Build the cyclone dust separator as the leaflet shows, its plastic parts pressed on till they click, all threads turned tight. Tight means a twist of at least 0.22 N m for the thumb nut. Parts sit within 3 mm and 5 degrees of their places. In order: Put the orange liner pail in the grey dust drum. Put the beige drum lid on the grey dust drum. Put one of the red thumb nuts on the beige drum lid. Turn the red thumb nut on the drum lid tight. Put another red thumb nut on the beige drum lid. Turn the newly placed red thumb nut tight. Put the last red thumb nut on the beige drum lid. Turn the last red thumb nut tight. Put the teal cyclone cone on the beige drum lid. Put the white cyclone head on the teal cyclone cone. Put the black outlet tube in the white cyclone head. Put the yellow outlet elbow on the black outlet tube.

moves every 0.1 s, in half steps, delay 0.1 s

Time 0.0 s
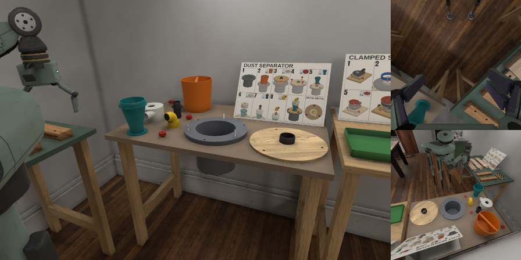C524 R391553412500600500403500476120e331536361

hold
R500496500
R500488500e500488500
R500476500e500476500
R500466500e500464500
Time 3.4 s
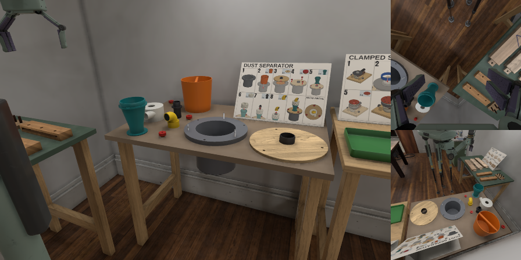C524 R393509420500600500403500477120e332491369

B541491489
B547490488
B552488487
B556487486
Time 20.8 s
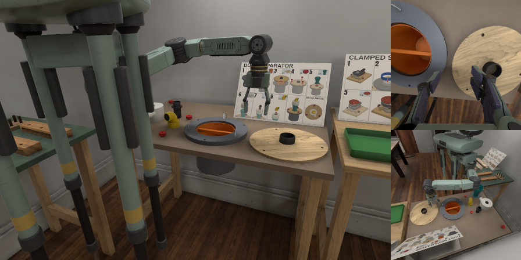C524 R565579468498600500589502455069e486523511

R591522445499548497500
R585526449499546496504
R564534464501534496500
R543542478501522498500
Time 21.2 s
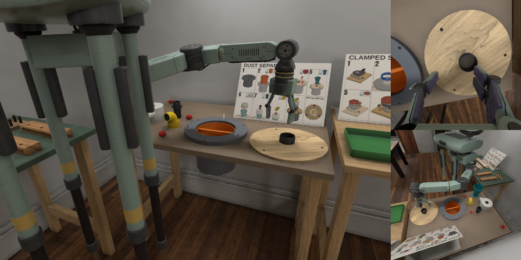C524 R580584458499600499572501430076e499529492

R521538492501510498500
R507530498
R500516500
hold
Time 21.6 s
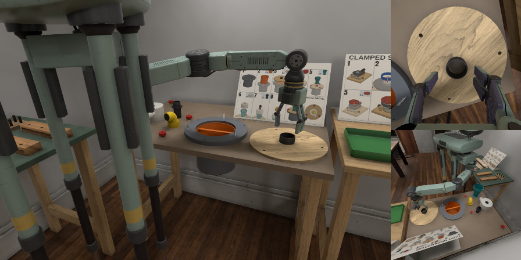C524 R584591456499600500567501425076e501532490

hold
R502502501
R504512501
R506526502499498497500
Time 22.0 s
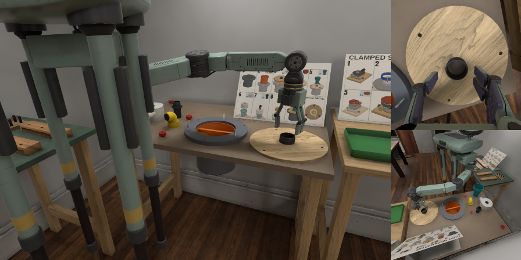C524 R585592456499600500567501426076e501533490

R504538499
R502542501
R502534501
R500526500
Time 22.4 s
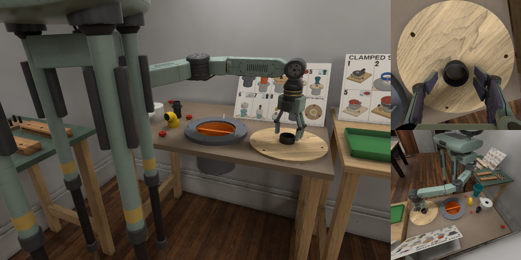C524 R585600456500600500567500426076e501537490

hold
R500504500
hold
R500500500500500500460
